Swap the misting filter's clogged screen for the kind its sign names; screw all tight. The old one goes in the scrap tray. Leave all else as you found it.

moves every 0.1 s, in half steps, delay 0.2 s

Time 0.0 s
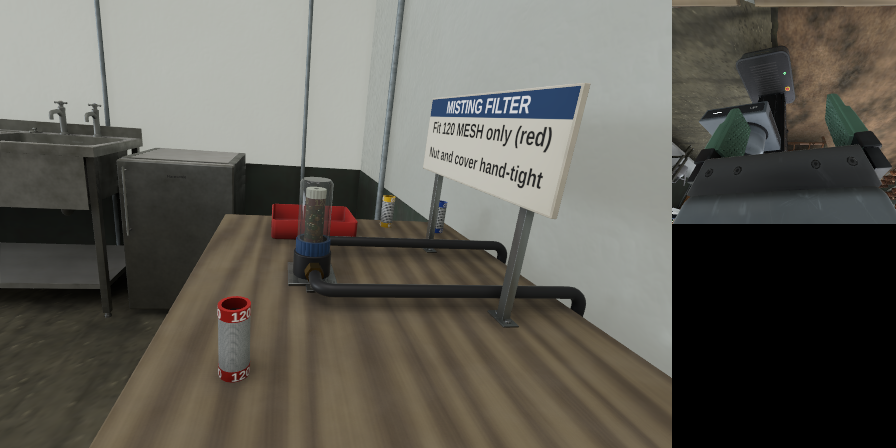C516 R436505268500600499531499405094e356444293

hold
B503500503
B509500512
B518500525
B528501539
R502500502 B537502550
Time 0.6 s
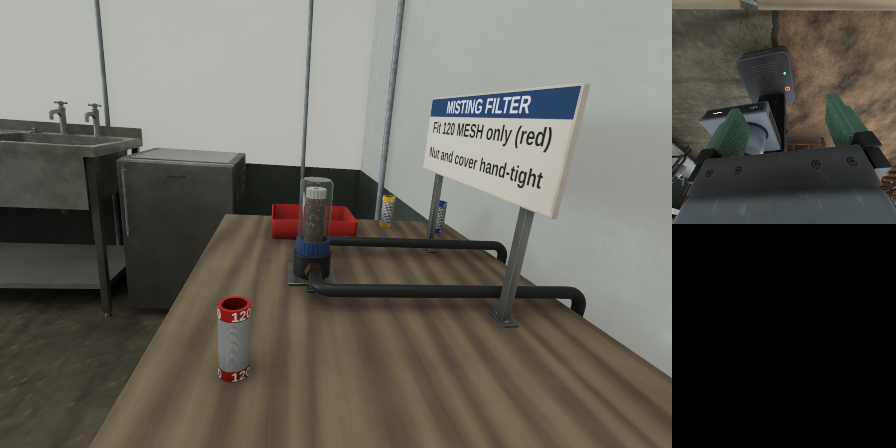C516 R440504272500600500534500406094e359444295

R502500504 B545502559
B551503565
B555504572
B559504577
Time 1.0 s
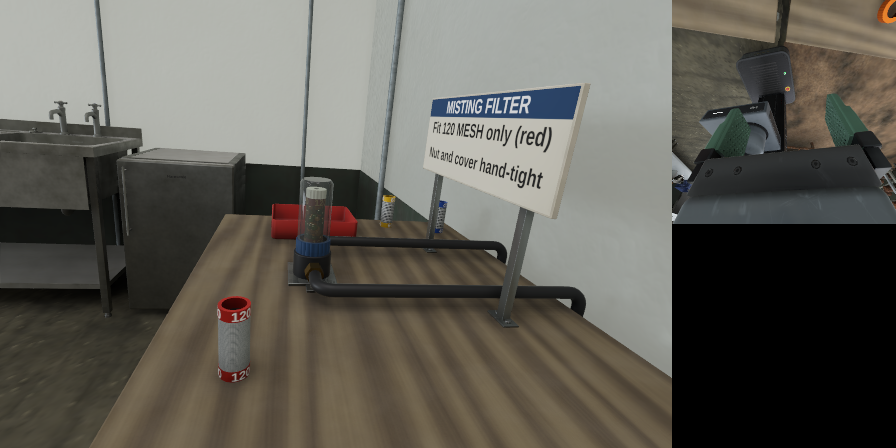C516 R459504297500600500549500413094e375444306

B561504577
B561504579
B560505579
B557504575
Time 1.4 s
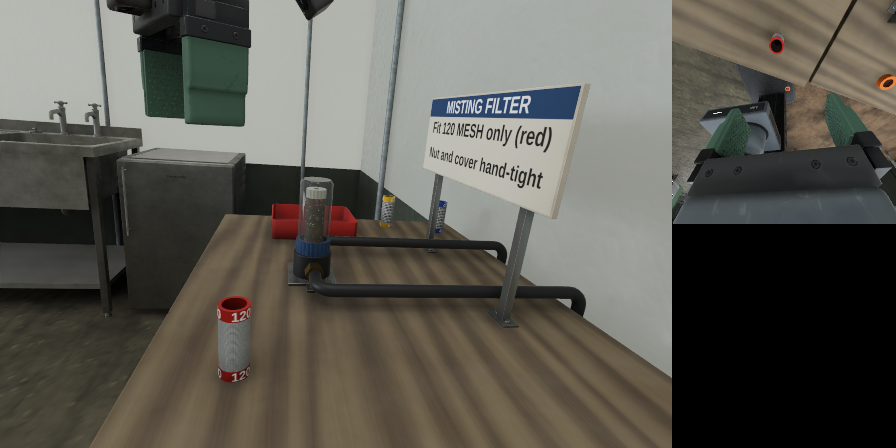C516 R477505336500600500567500426094e393444325

B553504567
B547503560
B541502551
B533502540
